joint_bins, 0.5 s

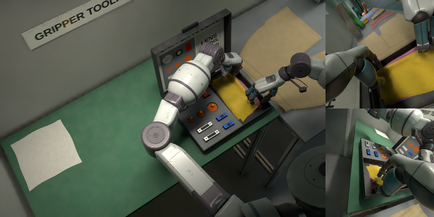R joints 123 54 -84 112 111 -54 -25, 669 -83 53, -4 13 -99, 22 97 12, 31, tips 21 32 153, 30 85 154, 6 82 154. L joints 125 31 -84 82 102 -61 -24, 847 -10 49, 0 1 -100, -31 95 1, 34, tips 21 -30 153, 30 -85 155, 6 -84 155. Torso joints 284. Base. Camera -41 510 1490, 48 -10 -87, -27 -96 -4

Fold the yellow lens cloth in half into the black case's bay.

128 130 130 127 131 126 125 74 128 128 128 128 128 128 128 128 128 129 125 128 126 128 127 129 73 128 128 128 128 129 128 128 128 128 128 128 128 128
